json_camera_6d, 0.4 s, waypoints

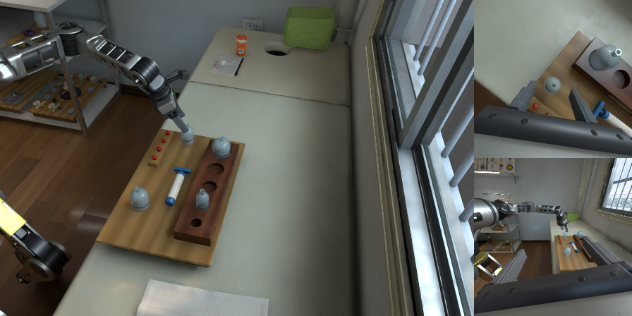R -443 135 592, 26 -61 75, 95 2 -31, 110. L -171 -115 1144, 38 58 72, 26 68 -69, 66. Base. Camera 1510, 5 -72 -69
{"right": {"position": [-0.443, 0.135, 0.592], "rotation": [-0.175, -0.793, -0.584, 0.949, 0.021, -0.314], "gripper": 0.110}, "left": {"position": [-0.171, -0.115, 1.144], "rotation": [0.888, -0.447, -0.110, 0.256, 0.679, -0.687], "gripper": 0.066}, "base": [0.000, 0.000, 0.000]}

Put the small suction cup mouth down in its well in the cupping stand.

{"right": {"position": [-0.443, 0.135, 0.592], "rotation": [-0.175, -0.793, -0.584, 0.949, 0.022, -0.313], "gripper": 0.110}, "left": {"position": [-0.162, -0.080, 1.182], "rotation": [0.888, -0.447, -0.110, 0.257, 0.680, -0.687], "gripper": 0.066}, "base": [0.000, 0.000, 0.000]}
